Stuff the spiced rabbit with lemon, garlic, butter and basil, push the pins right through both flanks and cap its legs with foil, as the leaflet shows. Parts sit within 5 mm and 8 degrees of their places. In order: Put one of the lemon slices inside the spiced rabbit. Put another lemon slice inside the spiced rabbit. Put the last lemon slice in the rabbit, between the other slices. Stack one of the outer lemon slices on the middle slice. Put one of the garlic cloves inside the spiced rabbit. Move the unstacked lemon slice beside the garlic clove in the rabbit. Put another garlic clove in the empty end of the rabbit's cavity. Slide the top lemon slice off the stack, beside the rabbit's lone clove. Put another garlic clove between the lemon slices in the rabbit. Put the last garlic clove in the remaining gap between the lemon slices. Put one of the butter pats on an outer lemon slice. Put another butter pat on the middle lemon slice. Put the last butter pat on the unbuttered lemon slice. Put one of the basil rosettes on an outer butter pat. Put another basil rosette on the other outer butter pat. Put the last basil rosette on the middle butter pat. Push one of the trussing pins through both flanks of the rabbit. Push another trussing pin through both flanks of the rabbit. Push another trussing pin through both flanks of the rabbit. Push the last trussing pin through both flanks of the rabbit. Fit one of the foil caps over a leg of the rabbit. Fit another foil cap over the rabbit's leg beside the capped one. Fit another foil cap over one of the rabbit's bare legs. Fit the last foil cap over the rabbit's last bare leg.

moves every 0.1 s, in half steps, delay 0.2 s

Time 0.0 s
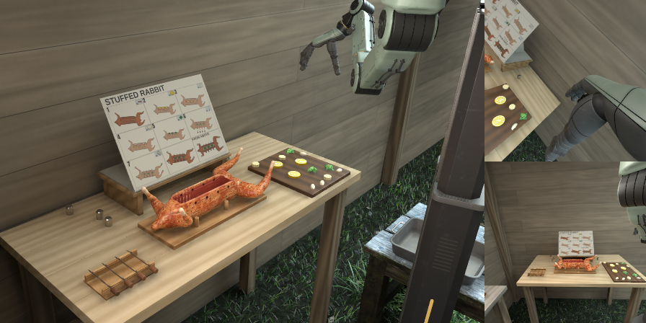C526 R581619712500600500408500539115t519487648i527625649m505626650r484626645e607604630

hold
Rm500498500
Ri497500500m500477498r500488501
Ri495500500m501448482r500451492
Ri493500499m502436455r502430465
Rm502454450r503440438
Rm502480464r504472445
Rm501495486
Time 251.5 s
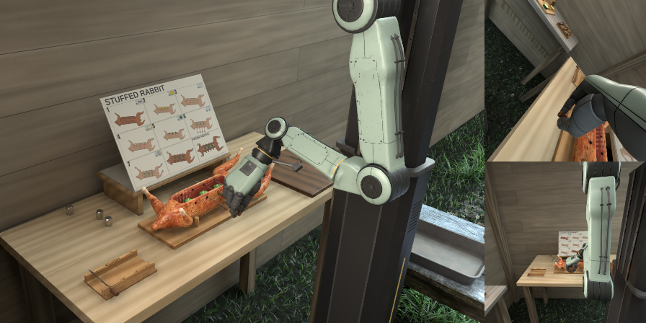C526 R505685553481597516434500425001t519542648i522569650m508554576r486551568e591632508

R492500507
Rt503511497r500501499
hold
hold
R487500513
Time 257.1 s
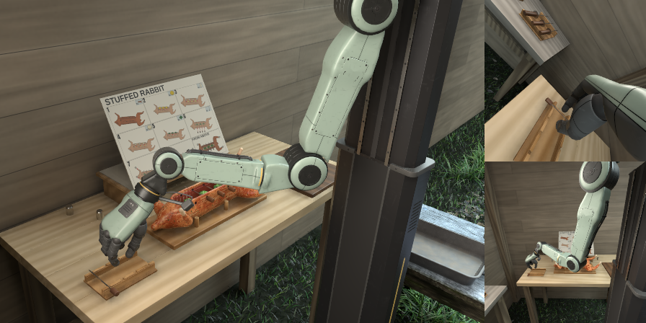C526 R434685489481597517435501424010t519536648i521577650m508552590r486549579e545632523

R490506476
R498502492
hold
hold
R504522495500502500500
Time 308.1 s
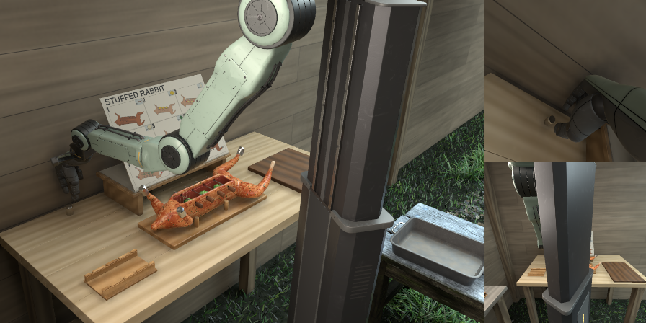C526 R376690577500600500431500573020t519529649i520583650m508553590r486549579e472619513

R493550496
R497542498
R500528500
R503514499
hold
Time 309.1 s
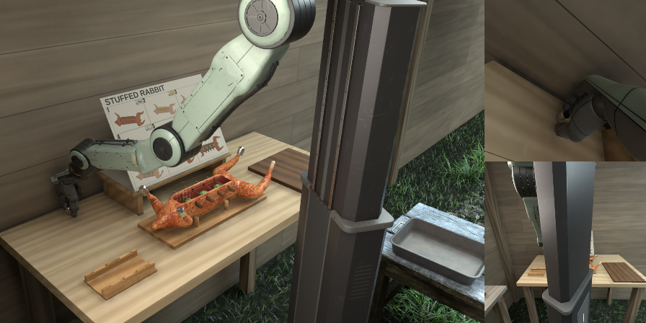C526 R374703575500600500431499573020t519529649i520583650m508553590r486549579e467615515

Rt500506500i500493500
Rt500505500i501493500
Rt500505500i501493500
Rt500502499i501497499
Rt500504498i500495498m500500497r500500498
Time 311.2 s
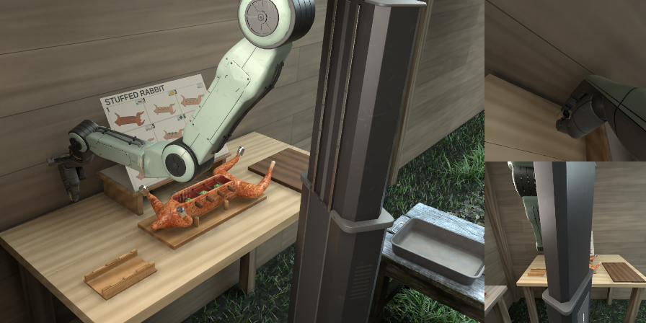C526 R382684571501600499442501582008t520537649i521574651m508553583r486550574e479625506

R586450471499524497500
R595454476499526497500
R599458484498528496500
R600462494496528495500
R602468505496528495500
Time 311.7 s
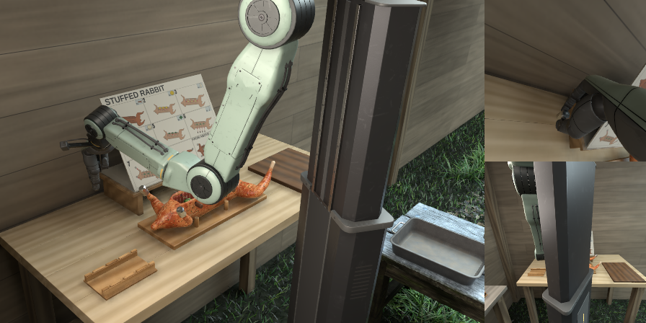C526 R405669563500600499463501593008t520537649i521574651m508553583r486550574e495632497

R603472518496528495500
R603476529496528495500
R601480540496528495500
R599484546493526496500
R596486551493526496500
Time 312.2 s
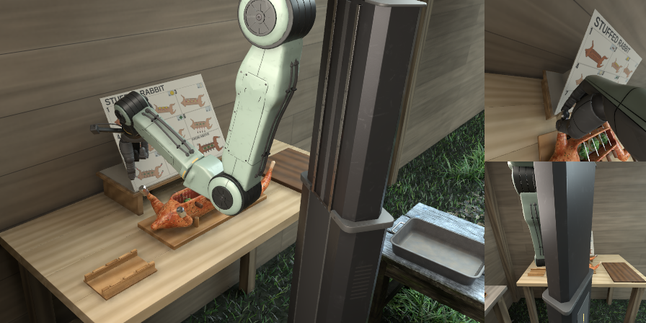C526 R433661567501600496489504599008t520537649i521574651m508553583r486550574e506634494

R595490556493524496500
R593494559492524494500
R594494562492522494500
R592496563492522494500
R591500565491522496500
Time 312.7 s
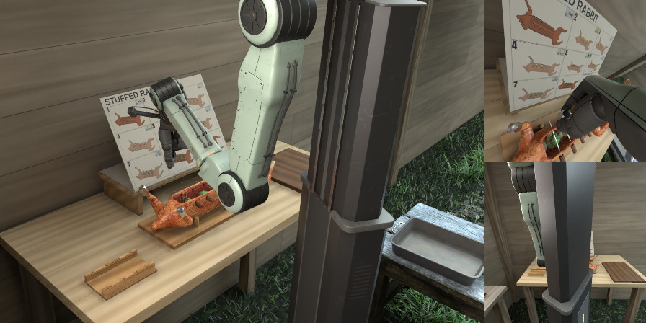C526 R460658582502599488512512598008t520537649i521574651m508553583r486550574e508634498

R591500565491520496500
R592502563489520495500
R592504563488522497500
R594506564487522498500
R595508563486524500500
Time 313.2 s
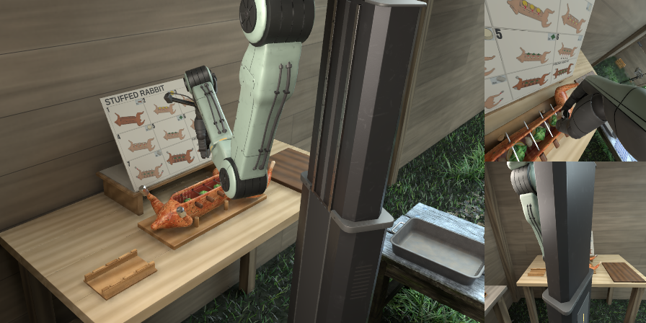C526 R485658598500597477532522592008t520537649i521574651m508553583r486550574e509631512

R596510558486526500500
R597512557486526500500
R598514555484526502500
R598516551483528503500
R598518548482530505500
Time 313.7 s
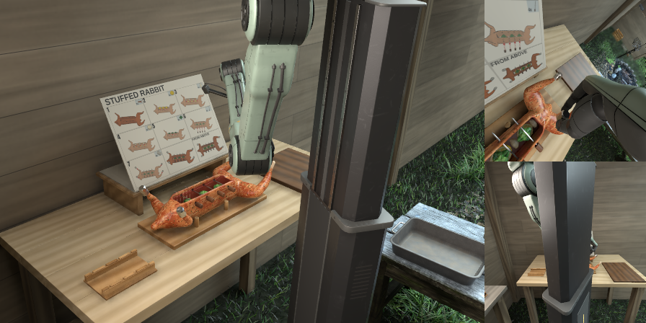C526 R511661614492592463552536578008t520537649i521574651m508553583r486550574e515624531

R589522539484532506500
R577526532487530506500
R557528519491524503500
R534526506493518503500
R514516500497510501500
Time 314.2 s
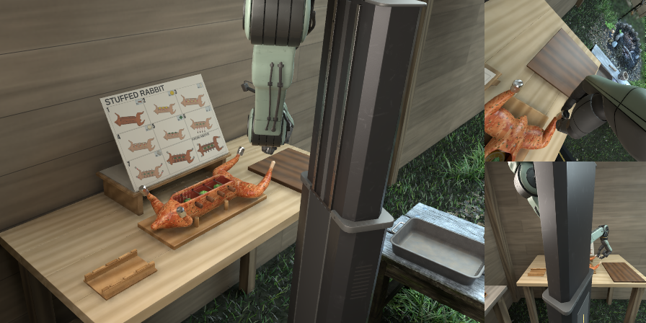C526 R534667625474584452568551553008t520537649i521574651m508553583r486550574e526612548

R503504499500504500500
hold
R500500500
hold
R500506493
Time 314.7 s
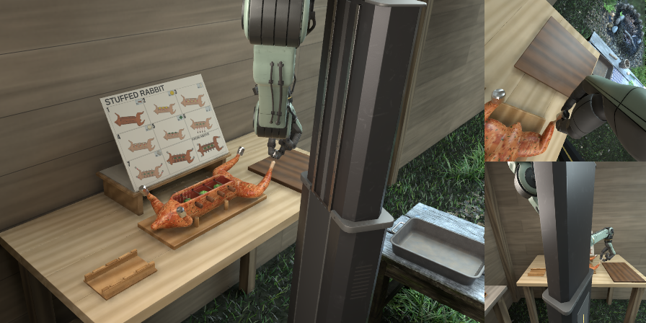C526 R537670625469582452570553547008t520537649i521574651m508553583r486550574e527611549

R501512484
R499518483502500501500
R495522485
R493522488
R494522491
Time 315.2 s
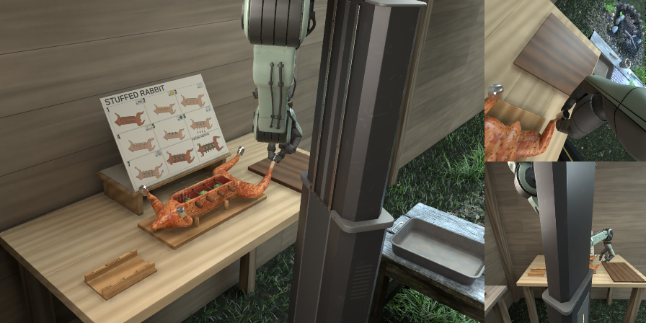C526 R537673622469583453570553547008t520537649i521574651m508553583r486550574e527614546

R496518495
R498512496t501505499m500500499
R498508496t501503500i500499500
Rt501501500i500501500m500500501
Rt501500500i500501500m500500501
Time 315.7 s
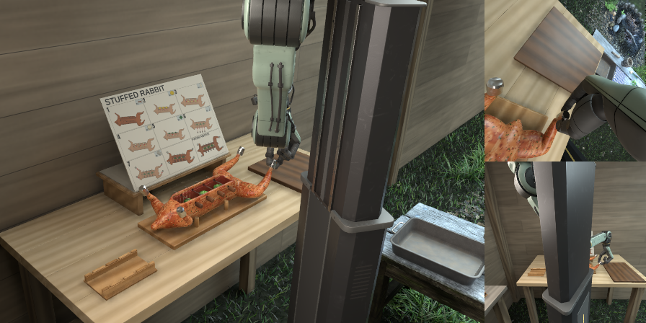C526 R536678620469583453570553547008t520536649i521573650m508553583r486550574e526616544

Ri500502500
Rt501500499
Rt500498499i499503500
Rt500494500i499507500m500500501r500500501
Rt500493500m500500503r500499504
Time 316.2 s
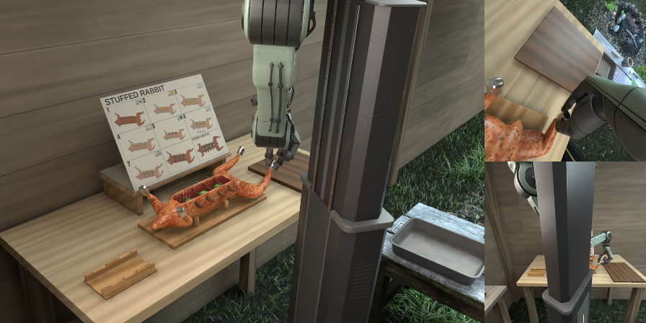C526 R535678620469583453570553547011t520534649i521576651m508553584r486550574e526616544

Rt499497500r500499505
Rt500501500m500500503
Rm500500502r500500502
Rm500500502r500500501
Rm500500502r500500501
hold
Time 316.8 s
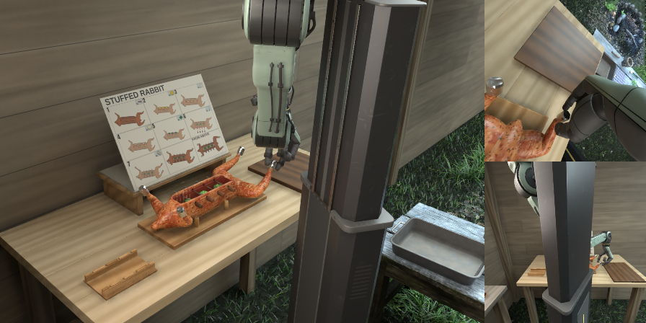C526 R536678620469583453570553547018t520531649i520582651m508553589r486549579e526616544

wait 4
R502500501
hold
hold
hold
R504488505
R508474510
R514462519
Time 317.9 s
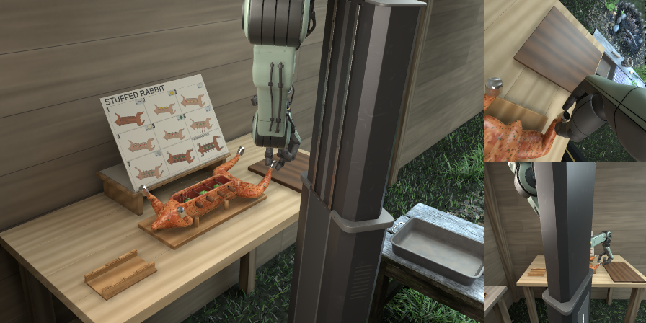C526 R536678620469583453570553547018t520531649i520582651m508553589r486549579e526615544

R518458527t500499500
R531452537t500496500i499504499
R543452547t500492500i499507499
R550456552t500490500i499510500
R547462548t500489500i500511500
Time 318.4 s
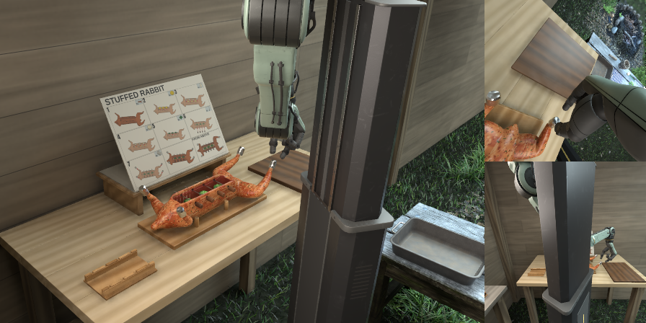C526 R542666628469583453570553547021t520528649i520584650m508553589r486549579e530607554

R538468540t500489500i500511500
R527476528t500489500i500511500
R513488513i500507500
hold
R500500500
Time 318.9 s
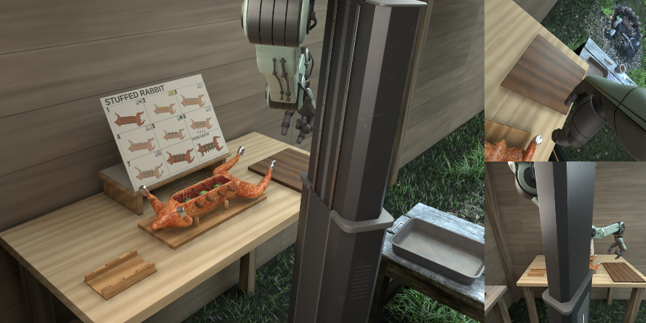C526 R552658639469582452570554547046t520512649i519601650m508553589r486549579e535594564

hold
hold
R478494505502498501500t500504500i500497500
R452488511502494504500t500508500i500493500
R429484518503490507500t500511500i500490500
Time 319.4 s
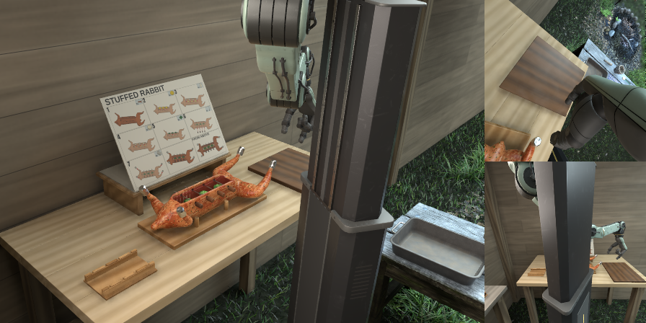C526 R551657639469583453570553548048t520510649i520603650m508553589r486549579e535595564

R415480520504488508500t500511500i500489500
R406478522503488509500t500510500i500489500
R405478521503488509500t500505500i500493500
R409478522503488509500t500502499m500500499r500500499
R417482520502488511500t500499500m499500500r500500501
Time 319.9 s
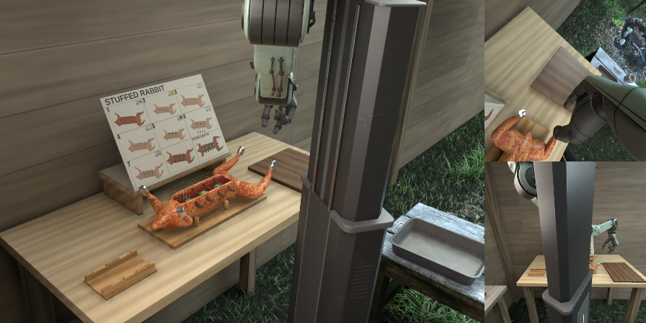C526 R527652645468582452560556557026t520525649i520587650m508553589r486549579e525593566

R433484518502490508500t500502500i500497500
R452490511501494506500t500503500i500497500m500500501r500500501
R475494505502498504500t500501500i500498500
R493498500t500504499i500496499m500500498r500500497
Rt500502500i500499500m499500500r500500499
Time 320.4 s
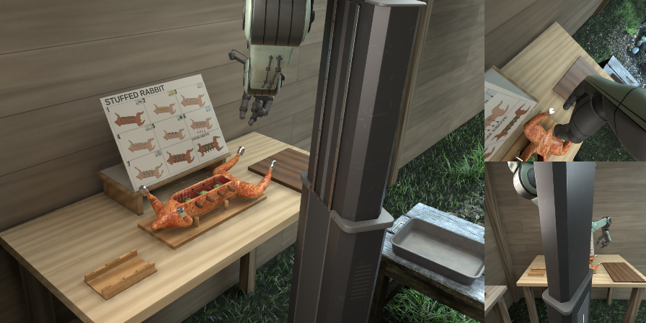C526 R511648649467581451552559562022t520527649i520584650m508553589r486549580e519589569

Rt500503500i500497500m500500499
Rt500502500i500497500m500500498r500500498
R500510500t500499500i499500500m500500501r500500501e502508501
R500524500t500499500i500502500e502522501
R501538498e500534500
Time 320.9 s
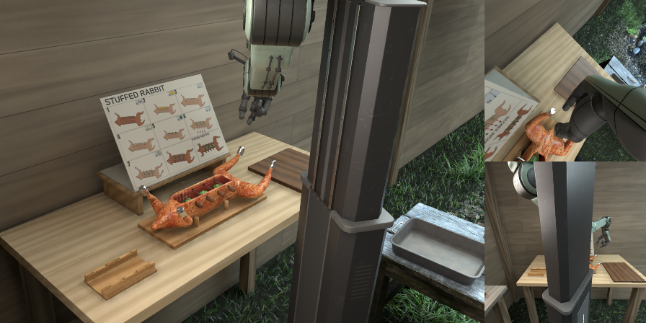C526 R511649649467581451552559562018t520530648i520581650m508552587r487549578e519589569

R500546500e500538500
R500546500e500538500
R500538500e500538500
R500534500e500538500
R500536500e500538500
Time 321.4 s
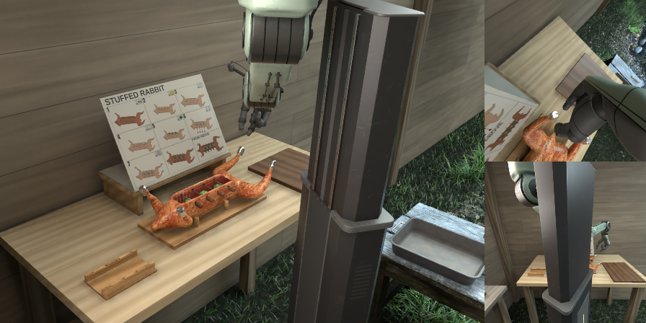C526 R511661649467581451552559562020t520529648i520583650m508552589r486549580e519599569

R500536500e500538500
R500534500e500538500
R500524500e500536500
Re500520500
hold
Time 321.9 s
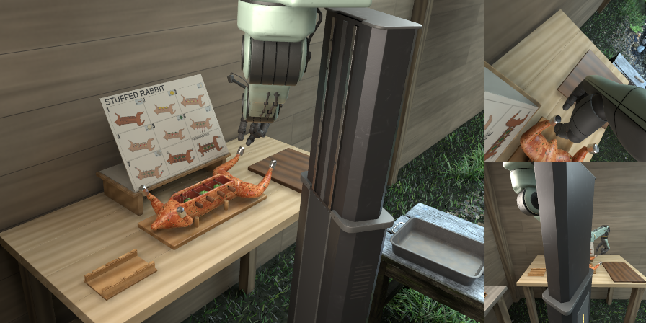C526 R511670649467581451552559562020t520529648i520583650m508552589r486549580e519610569

hold
hold
hold
R496514492
R491524485
R488526482
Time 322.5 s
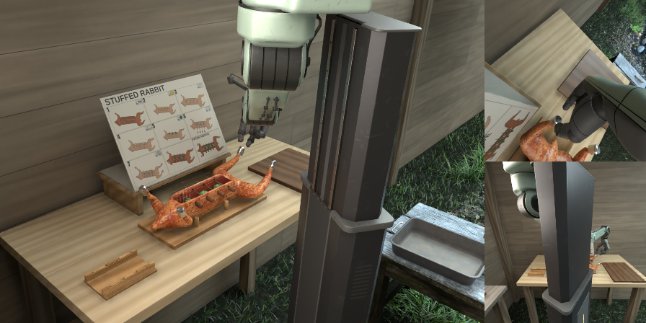C526 R511670649467581451552559562020t520529648i520583650m508552589r486549580e519611568

R489524483
R492520487
R496514492
R498508496
hold
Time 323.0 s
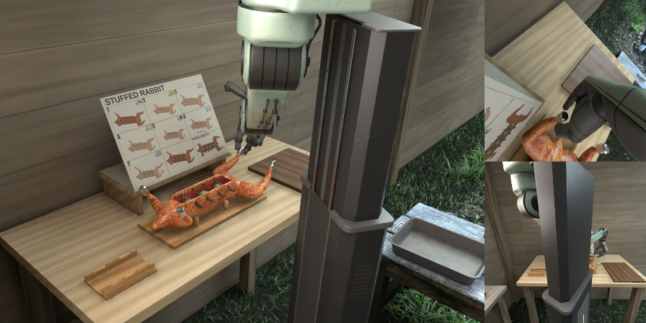C526 R508677645467581451552559562020t520529648i520583650m508552590r486549580e517616565

hold
R501500498
R501500498497498501500t500501500i500499500
Rt500504500i500495500
R500500500500500500500
Rt499504500i500495500
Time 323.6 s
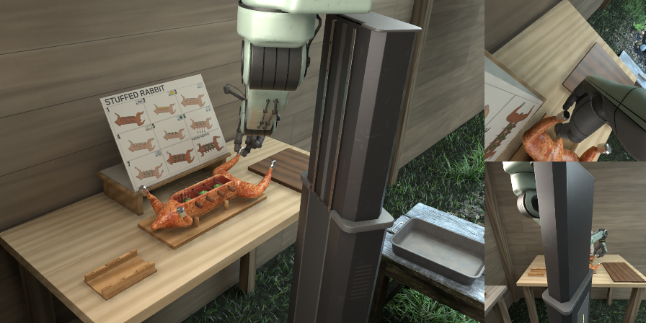C526 R508677644467580450551560562018t520530648i520582650m508552589r486549580e518616565

Rt499503500i500495500
Rt500503500i501495500
Rt500504500i500495500
Rt500504500i500495500
Rt500501499i500498499
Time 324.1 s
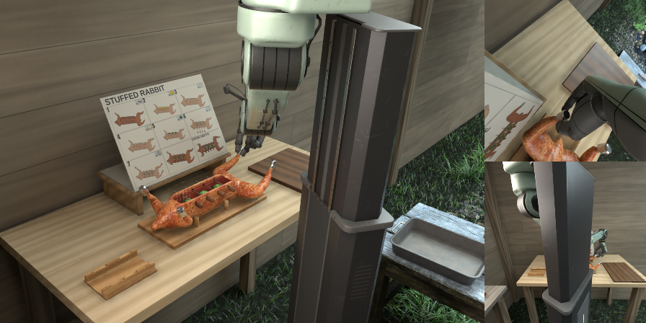C526 R508678644467580450551559562010t519535649i521575650m508552589r486549580e517616565

Rt501503499i501497499m500500497r500500497
Rt501505499i501495499m500500496r500500496
hold
Rt500505499m500500496r500500497
hold
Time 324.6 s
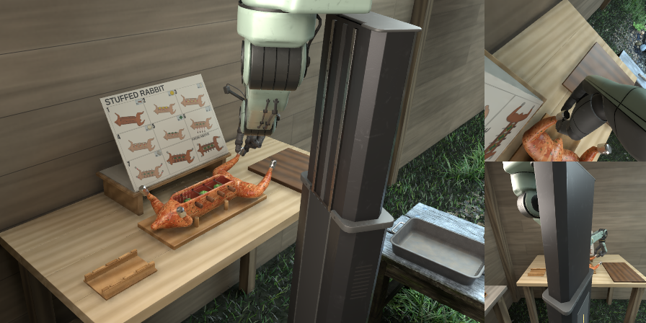C526 R508678644467580450551559562008t520535649i521573651m508553586r487549576e517616565

hold
R501498498505504503500m500500499r500501499
R502496497510508507500
R503496495513510509500
R503496495512510510500
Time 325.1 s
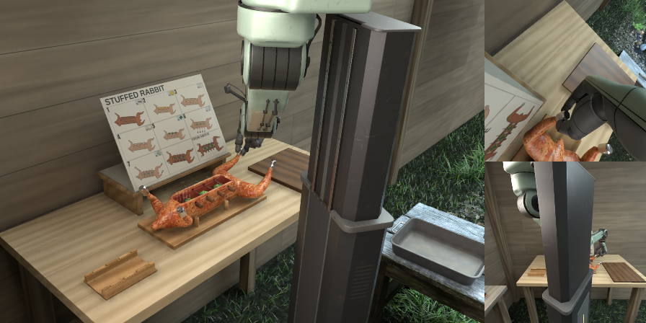C526 R508677644464581455552558563008t519536648i521573651m508553583r486549574e518620562

R504500498507508507500
R503502499505504503500
R502504501502502501500
R500506500t500503500i500496499
Rt500501500i500499500
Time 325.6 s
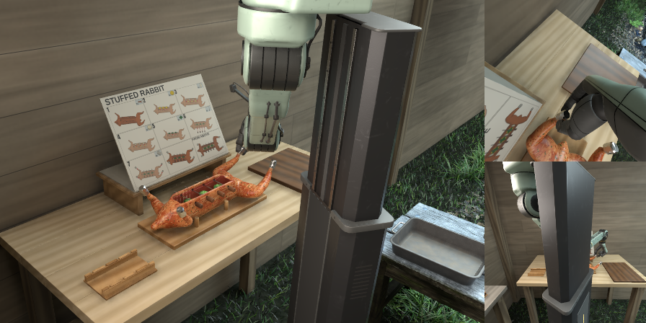C526 R509677644457582463553556564008t519536648i521573651m508553583r487550574e520625558

Rt500501500i500501500
Rt500500499i500501500
Rt500499500i500501500
Ri500502500
Rt500497500i499504500
Rt500494500i499508500m500500502r500500502
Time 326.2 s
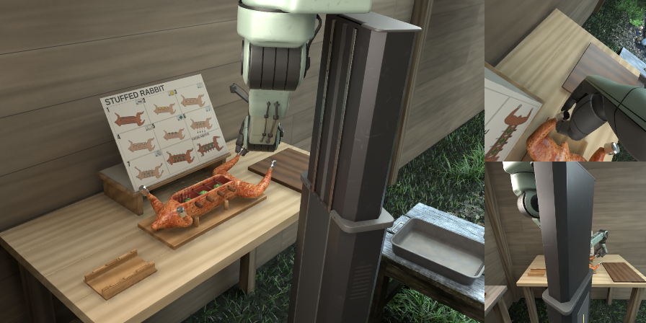C526 R509678644457582463553556564011t519533649i521575651m508553583r487550574e520625558

Rt500495500m500500503r500499504
Rt500498500i499504499r500499504
Rm500500503r500499503
Rt501502500m500500503r500500502
hold
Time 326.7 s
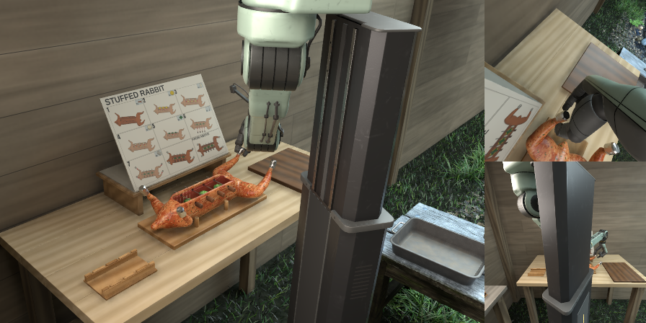C526 R509678644457582463553556564019t519529649i520582650m508553586r487548578e520625558

Rt500501500m500500502r500500501
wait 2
R507486504
R514472512t500498500i500502500
R523456520t500494500i499505500
R528444526t500491500i499508500
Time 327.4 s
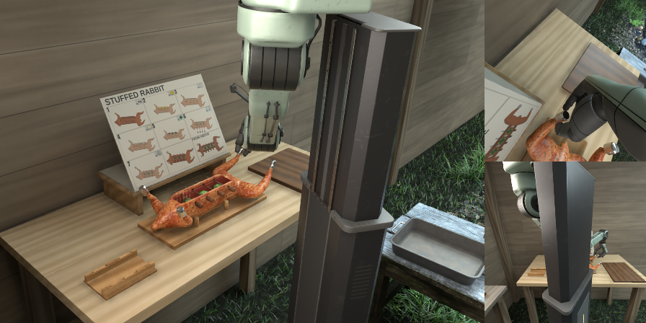C526 R510676645457582463553556564018t519530649i520582650m508552589r487548579e521623559

R537432539t500489500i499510500
R540426548t500489500i500511500
R541426551t500489500i500511500
R537432549t500491500i500509500
R532446538
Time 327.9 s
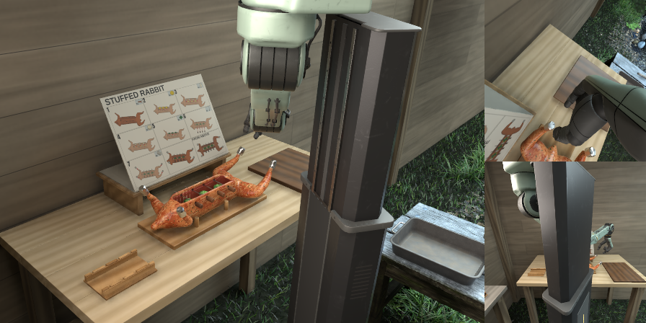C526 R519659655457582463553557564039t519517649i519596650m508553589r487548579e526607571

R523460527
R512478515
hold
hold
hold
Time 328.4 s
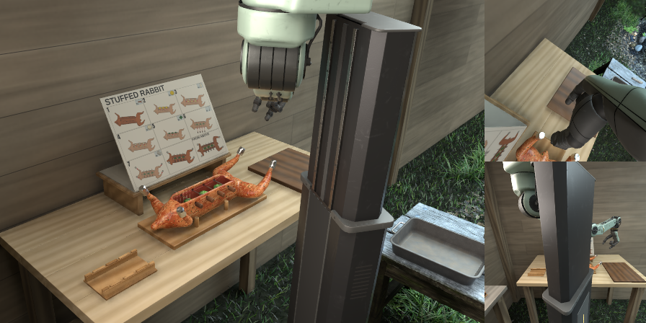C526 R525648663457582462552557564049t519510649i519603650m508553589r487548579e529594577

hold
hold
hold
hold
hold
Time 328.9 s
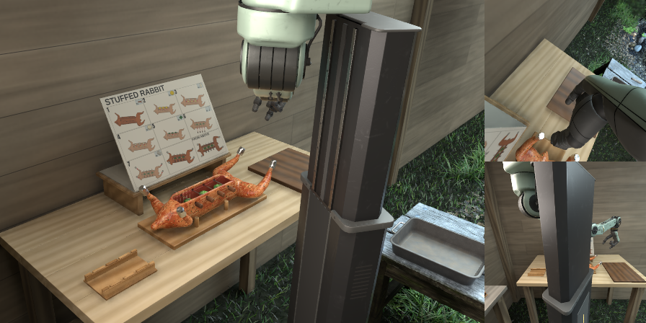C526 R525648663457582463553556564049t519510649i519603650m508553589r487548579e529595577

hold
hold
hold
hold
hold
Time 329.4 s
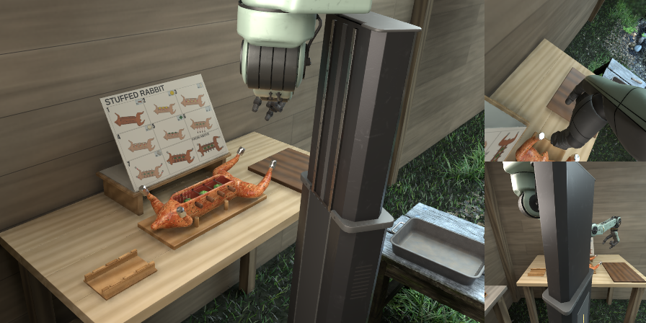C526 R525648663457582463553556564049t519510649i519603650m508553589r487548579e529595577

done
